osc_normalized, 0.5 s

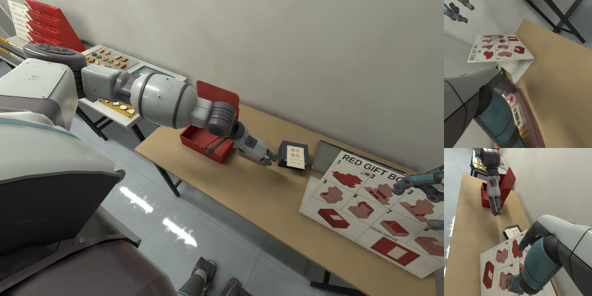R 462 -286 335, 0 1 -100, 57 82 1, 39, tips 21 17 153, 22 99 155, 8 54 93. L 520 120 146, 43 2 -90, -4 100 1, 119, tips 22 21 148, 30 -129 154, 6 -129 154. Base. Camera 134 38 720, 49 30 -82, 52 -85 0

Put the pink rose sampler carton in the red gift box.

[0.000, 0.000, 0.000, 0.000, 0.000, 0.000, 0.33, 0.000, 0.000, 0.000, 0.000, 0.000, 0.000, 0.000, 0.000, 0.000, -0.114, 0.717, -0.034, 0.000, 0.000, -0.023, -0.92, 0.000, 0.000, 0.000, 0.000, 0.000, 0.000, 0.000, 0.000, 0.000, 0.000, 0.000, 0.000]
